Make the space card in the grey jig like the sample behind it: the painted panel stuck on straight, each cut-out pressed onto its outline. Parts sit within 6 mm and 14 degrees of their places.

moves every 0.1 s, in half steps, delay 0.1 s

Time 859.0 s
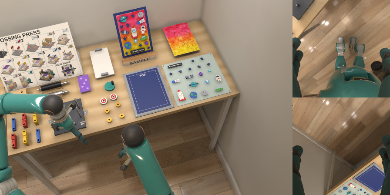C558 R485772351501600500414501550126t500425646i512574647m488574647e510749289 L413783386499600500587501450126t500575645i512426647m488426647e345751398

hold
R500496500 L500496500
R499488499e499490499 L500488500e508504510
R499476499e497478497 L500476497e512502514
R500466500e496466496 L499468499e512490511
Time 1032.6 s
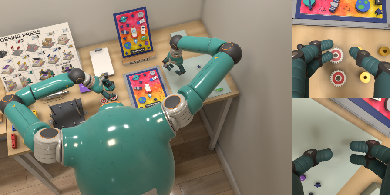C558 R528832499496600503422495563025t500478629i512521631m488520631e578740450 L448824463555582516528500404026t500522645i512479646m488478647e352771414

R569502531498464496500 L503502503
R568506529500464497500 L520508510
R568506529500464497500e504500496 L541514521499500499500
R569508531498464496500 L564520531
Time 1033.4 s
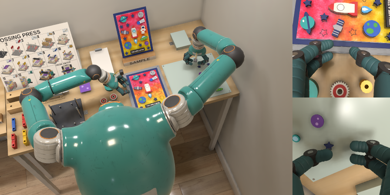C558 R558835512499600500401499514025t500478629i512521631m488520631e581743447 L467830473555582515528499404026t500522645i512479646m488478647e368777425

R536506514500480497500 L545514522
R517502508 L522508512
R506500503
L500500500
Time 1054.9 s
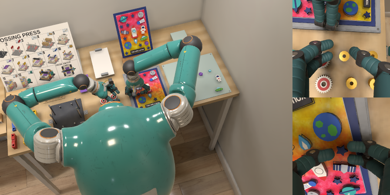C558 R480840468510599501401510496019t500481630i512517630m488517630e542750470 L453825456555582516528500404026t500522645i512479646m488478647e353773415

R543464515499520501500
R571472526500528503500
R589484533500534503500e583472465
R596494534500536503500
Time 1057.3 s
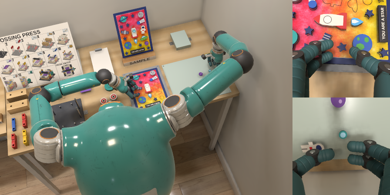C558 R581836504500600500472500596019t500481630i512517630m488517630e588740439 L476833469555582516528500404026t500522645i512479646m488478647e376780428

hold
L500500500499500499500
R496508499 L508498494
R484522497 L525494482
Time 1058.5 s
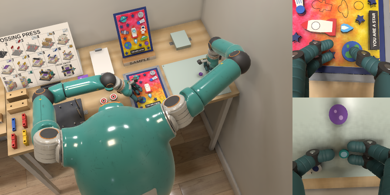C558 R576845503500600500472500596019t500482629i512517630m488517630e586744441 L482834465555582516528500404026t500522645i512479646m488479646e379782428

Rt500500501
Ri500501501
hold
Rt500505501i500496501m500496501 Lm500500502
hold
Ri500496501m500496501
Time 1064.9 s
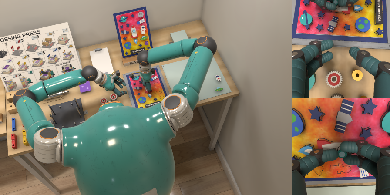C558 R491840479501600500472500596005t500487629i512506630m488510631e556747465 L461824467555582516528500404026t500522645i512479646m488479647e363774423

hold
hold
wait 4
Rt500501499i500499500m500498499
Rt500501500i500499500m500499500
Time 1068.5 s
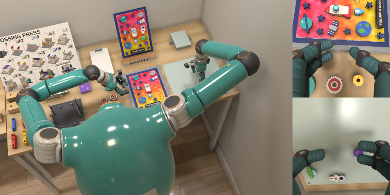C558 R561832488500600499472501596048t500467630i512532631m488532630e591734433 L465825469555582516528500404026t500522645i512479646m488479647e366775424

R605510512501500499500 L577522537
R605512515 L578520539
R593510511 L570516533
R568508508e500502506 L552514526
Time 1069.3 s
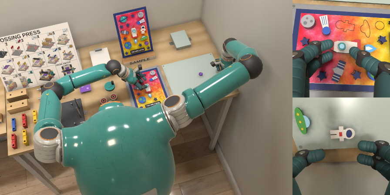C558 R591835492500600500472500596048t500467630i512532631m488532630e593735429 L487831480555582516528500404026t500522645i512479646m488479647e390778433

hold
R489516498 L518498489
R480532495 L536496478
R478538494 L534504480
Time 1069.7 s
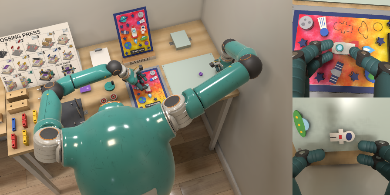C558 R589838492500600500472500596048t500467630i512532631m488532630e593735429 L489831478555582516528500404026t500522645i512479646m488479647e390778433

R484532497 L518514489
R489524498 L507516495
R496518499 L501514499
R500512500 L499514499
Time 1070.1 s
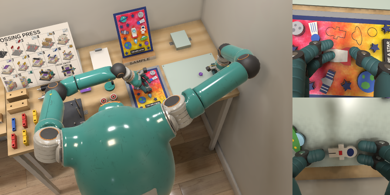C558 R586844491500600500472500596048t500467630i512532631m488532630e592738432 L493832476555582516528500404026t500522645i512479646m488479646e394779434

R501508501 L500516497
Lm500499501
hold
L499516499
Rm500501501 Lm500499502
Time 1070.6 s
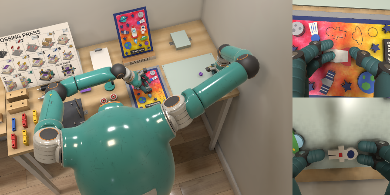C558 R586845491500600500472500596048t500467629i512532630m488531630e592739433 L493833476556581517528501404026t500522645i512479646m488479645e394779434

Rt500504501i500496501m500496501
hold
R503506500t500504500i500495500m500495500 Lm500499503
Rt500506500i500495500m500495500 Lm500498503
Ri500495500m500499500
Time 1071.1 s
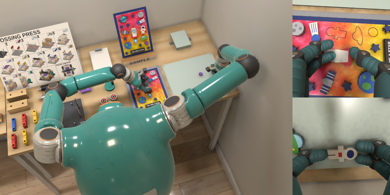C558 R586845491500600500472500596041t500470629i512528630m488528630e592739433 L493832477556581517528501404025t500522645i512479646m488480646e394779434

Ri500495500m500501500
Rt500499500i500499500m500499500 Lm500497503
Rt500501499i500498499m500497499
Rt500502499m500496499 L500516497
R500500500i500498500m500496500 L500508497
R500492500t500503500 L500500497
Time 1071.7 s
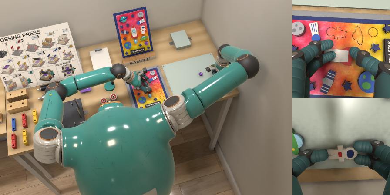C558 R586845491500600500472500596037t500472629i512526630m488527630e592739433 L493832476555581517528501404025t500522645i512479646m488480646e394779434

R501484501i500497500 L500490500m500497502
R501480501 L500480500
R500486500t500504499m500496499 L500482500m500500499
Lm500502498
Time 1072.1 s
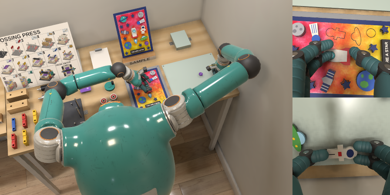C558 R587842491500600500472500596036t500472629i512525630m488526631e592738431 L493830476555582516528500404027t500522645i512479646m488477649e393778434

hold
hold
hold
hold
R493480499500502500500 L484498494
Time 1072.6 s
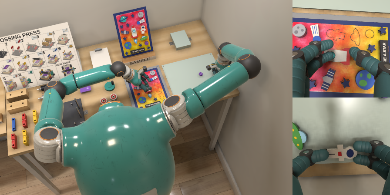C558 R587841491500600500472500596036t500473629i512525630m488526631e592737431 L493829476555582516528500404026t500522645i512479646m488479647e393777434

R480460498500504500500m500497499 L467494489
R452454494500504500500 L451488483
R426462489500504500500 L439486477
R409478490499506501500 L435484476500500500500
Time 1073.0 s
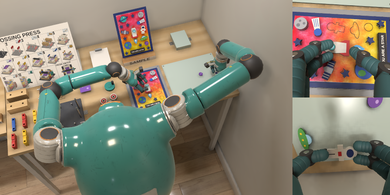C558 R582835490500600500474500597036t500473629i512525630m488526631e593734428 L487827474555582516528500404026t500522645i512479646m488479647e387777433

R403494490499506501500t500503499 L437484478
R399502489500506500500 L450488481
R400502488500506500500e482502532 L465494488
R402502489499506501500 L484498494
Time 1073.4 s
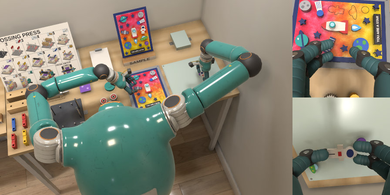C558 R561832488500600500479500598036t500473630i512525630m488526631e592734431 L474824469555582517528500404026t500522645i512479646m488479647e373775429

R399502489499506501500
R399502489499506501500 L500500500
R400502488499506501500
R400506488499506501500
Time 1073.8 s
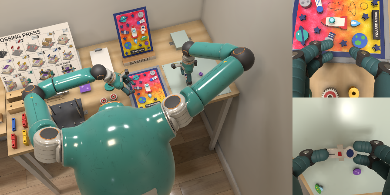C558 R540832486500600500483500599036t500473630i512525630m488526631e586736440 L472824468555582516528500404026t500522645i512479646m488479647e371774428

R402510489500506500500e453514555
R400512491500504500500e445514558
R403512490500506500500
R425510491
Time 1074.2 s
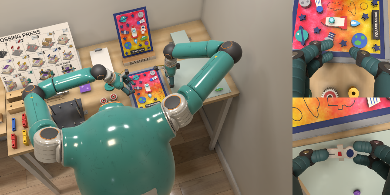C558 R518834483500600500487500599036t500473630i512525630m488526631e576739451 L472824468555582516528500404026t500522645i512479646m488479647e371775428

R447508493
R473504497
hold
hold
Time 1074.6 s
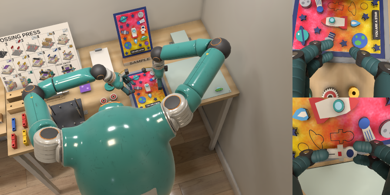C558 R506835482500600500489500599036t500473630i512525630m488526631e569742458 L472823468555582516528500404026t500522645i512479646m488479647e371774428

R501500499500502500500
hold
hold
R497508500504500501500
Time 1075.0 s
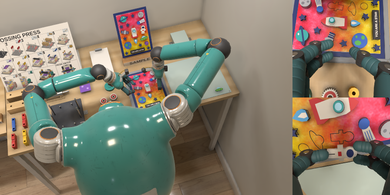C558 R506835482500600500490500599036t500473630i512525630m488526631e569742458 L472824468555582516528500404026t500522645i512479646m488479647e371775428

R493514499509500502500
R490518499510500501500
R490516499511500499500
R490516499511500499500
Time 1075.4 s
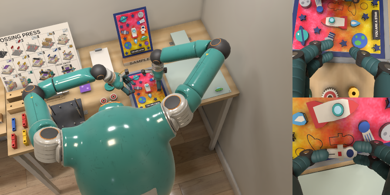C558 R505837482500600505490495599036t500473630i512525630m488526631e569743458 L472824468555582516528500404026t500522645i512479646m488479647e371775428

R490516499510500501500
R493512499
R499508499
R500504500501500501500
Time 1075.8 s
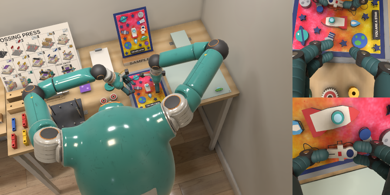C558 R503840482499599512490488599036t500473630i512525630m488526631e567746459 L472824468555582516528500404026t500522645i512479646m488479647e371775428

hold
hold
Ri500499500m500498500
Rt500501500m500499500
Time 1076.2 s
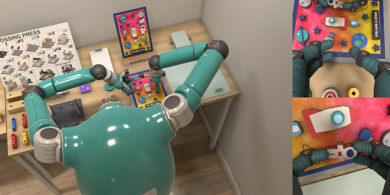C558 R503841482499599512490488599036t500473630i512525630m488526631e568746459 L472824468555582516528500404026t500522645i512479646m488479647e371775428

Rt500499500i500501500m500501500
Rt500498500i500502500m500502500
Rt500496500i500504500m500504500
Rt500495501i500505500m500505500
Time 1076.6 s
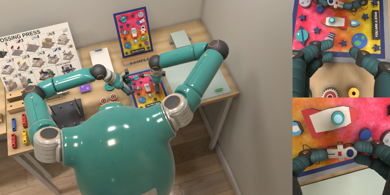C558 R503841482499599512490488599039t500471630i512527631m488527631e568746459 L472824468555582516528500404026t500522645i512479646m488479647e371775428

Rt500496500i500505500
hold
R500498500
R500488500
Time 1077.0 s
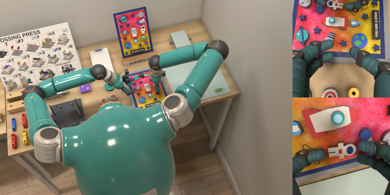C558 R503841482499599512490488599048t500467630i512532631m488532631e568746459 L472824468555582516528500404026t500522645i512479646m488479647e371775428

R503476500
R515466498
R532462497497500500500
R562470494496500499500e543466461
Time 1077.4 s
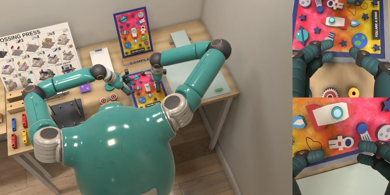C558 R505835481499599512490488599048t500467630i512532631m488532631e570743457 L472824468555582516528500404026t500522645i512479646m488479647e371775428

R589484491496500499500e558468445
R602492492496498499500e561474436
R606498491496498499500
R604500492497500500500
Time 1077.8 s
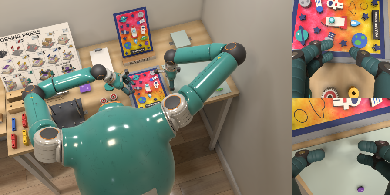C558 R524832480499600509489491599048t500467630i512532631m488532631e581737446 L472824468555582516528500404026t500522645i512479646m488479647e371775428

R603502491496500499500
R603500491496500499500
R603500491496500499500 L503500503
R604500492496500499500 L519506509
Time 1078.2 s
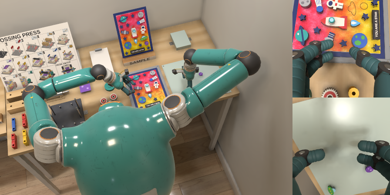C558 R546832478499600506489494599048t500467630i512532631m488532631e591733432 L472824468555582516528500404026t500522645i512479646m488479647e371774428

R602502492496500499500 L539514519
R604506492496500499500 L564522531
R604510492496498499500 L580528540
R603512491496498499500 L587530541
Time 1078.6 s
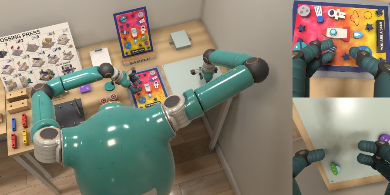C558 R569833476500600503489497599048t500467630i512532631m488532631e596730421 L482827473555582516528500404026t500522645i512479646m488479647e380776431

R599512492 L583528540
R579510493497500500500 L564520531
R555508496 L545514522
R527504497499500499500 L522508512
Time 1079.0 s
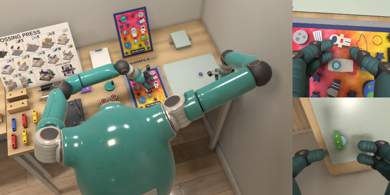C558 R587835474499600500489500599048t500467630i512532631m488532631e597729417 L498832481555582516528500404026t500522645i512479646m488479647e399778435

L507502504
hold
hold
R496506499m500501500
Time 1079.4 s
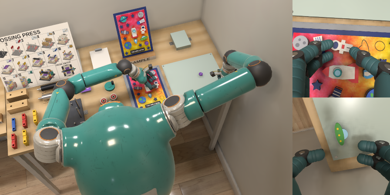C558 R589836474500600500489500599048t500467630i512532631m488532631e597729417 L500833482555582516528500404026t500522645i512479646m488479647e403778435

R493512499
R490514499
R490514499
R491514498
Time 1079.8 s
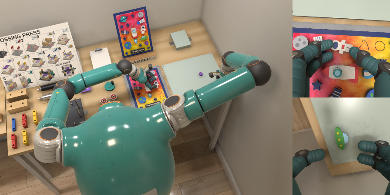C558 R588838474500600500489500599049t500467630i512532631m488532631e597729418 L500833482555582516528500404026t500522645i512479646m488479647e403778435

R493514499 L503500497
R493514499500502500500 L518496489
R492514500 L533494481
R492514500 L530502482
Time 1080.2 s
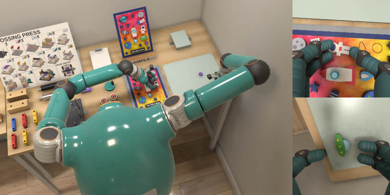C558 R586841473500600500489500599049t500467630i512532631m488533631e596731419 L502832480555582516528500404026t500522645i512479646m488479647e403778435

R491514498 L518514489
R494514497 L507518495
R499514499 L500514500
R501512501 L499514499
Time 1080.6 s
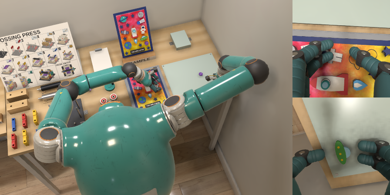C558 R585844473500600500489500599049t500467630i512532631m488533631e596732421 L506834478555582516528500404026t500522645i512479646m488479646e407779435

R501508501 L499516499
Rt500500501i500501501m500500501 L499516499
Lm500499501
hold
Rt500500502i500501502 Lm500498502
Rt500504501i500496501m500496501
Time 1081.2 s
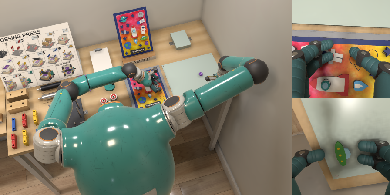C558 R585845473500600500489500599049t500467629i512532630m488532630e596732422 L506835478556581517528501404026t500522645i512479646m488479645e407779435

Rt500505500i500495500m500495500
hold
Rt500506500i500495500m500495500
Ri500495500m500495500 Lm500498503
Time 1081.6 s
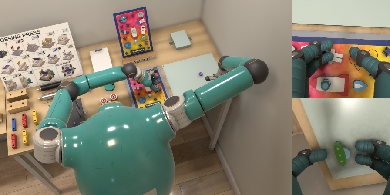C558 R585845473500600500489500599041t500471629i512528630m488528630e596732422 L506835478556581517528501404026t500522645i512479646m488479645e407779435

Lm500497503
Rt500502501i500495501m500495501
Rt500502501i500496501m500496501 Lm500497503
Ri500496501m500496501
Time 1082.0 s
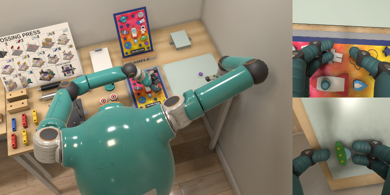C558 R585845473500600500489500599032t500475629i512523630m488523630e596732422 L506834478556581517528501404026t500522645i512479646m488480646e407779435

Rt500503500i500495500m500495500
Rt500503500i500495500m500495500 L499518499
Rt500504500i500495500m500495500 Lm500496502
Rt500504501i500496501m500495501
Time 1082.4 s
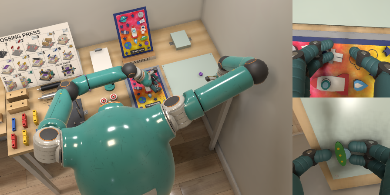C558 R585845473500600500489500599024t500477629i512517630m488518630e596733422 L506834478555581517528502404025t500522645i512479646m488480646e407779435

Ri500496501m500501501 Lm500495502
Rt500503501i500496501
Rt500504500i500495500m500503500
Rt500499500i500499500m500498500 Lm500495503
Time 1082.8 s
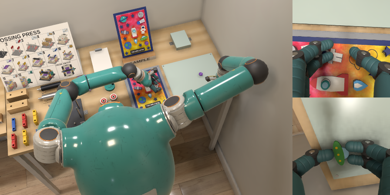C558 R585845473500600500489500599018t500481629i512513631m488517630e596732422 L506834478556581517528502404026t500522645i512479646m488479646e407779435

Rt500501499i500499499m500496499
Rt500502499i500499499m500495499 L497516500
R500500500 L497508500
R500492500t500503500i500498500 L499496499
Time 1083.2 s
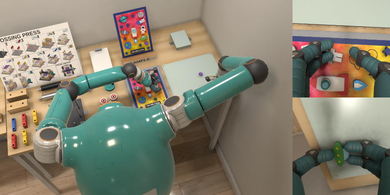C558 R585845473500600500489500599015t500482628i512512630m488515630e596733422 L506834478555581517528501404026t500522645i512479646m488479647e407779435

R500484503t500503499 L499486501m500495502
R500480503 L499478501
R499488499t500504498i500497499m500496499 L500484500m500501498
R500498497 Lm500503498
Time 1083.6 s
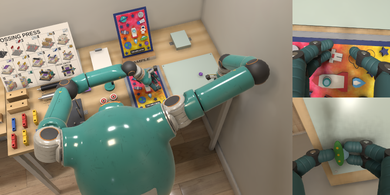C558 R585842474500600500489500599015t500482629i512512630m488515630e596731420 L505831478555582516528501404028t500522645i512479646m488475649e406778436

L500502500m500504498
hold
hold
hold
R492478500500498500500 L484498488
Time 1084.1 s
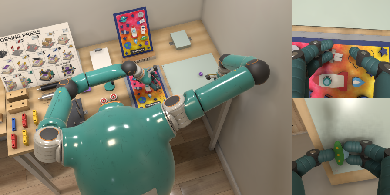C558 R585842473500600500489500599014t500482629i512512630m488514631e596731420 L505831478555582516528500404026t500522645i512479646m488479647e406777436

R477456498500496500500t500503499 L466494475
R446452497500496500500 L446488462
R415466496500494500500 L433486452
R397482498500494500500m500497499 L427486450
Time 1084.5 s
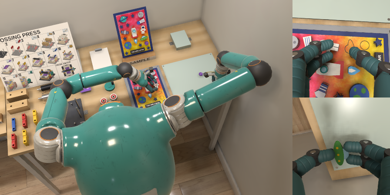C558 R579834473500600500487500599014t500482629i512512630m488514631e597728417 L499829474555582517528501404026t500522645i512479646m488479647e398777435

R391494498500494500500 L428484448
R389500497499494501500i500498500 L430484450
R391502495499492501500e477514558 L431486451e458496484
R391502495499492501500 L444488460
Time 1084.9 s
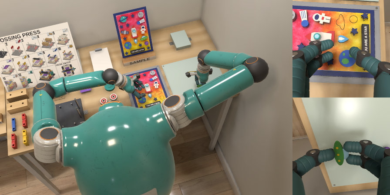C558 R557832472500600500483499598014t500482629i512512630m488514631e595731423 L483826463555582517528501404026t500522645i512479646m488479647e379776431

R389502497500494500500 L460492472499502499500
R391506495500494500500 L480496487
R391508498500494500500
R391512498499494501500
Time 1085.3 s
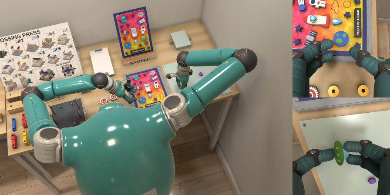C558 R533832471500600500477500597014t500482629i512512631m488514631e588734437 L474824457555582516528500404026t500522645i512479646m488479647e370775427

R394514495499494501500
R418512495500494500500
R443508497e457512539
R472504499
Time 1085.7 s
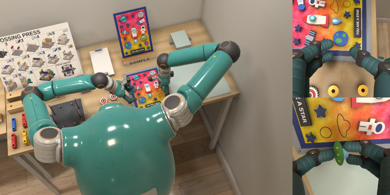C558 R512835471500600500473500596014t500482629i512512631m488514631e576740452 L474824457555582516528500404026t500522645i512479646m488479647e370775427

R492502500
hold
hold
R497508500506494503500
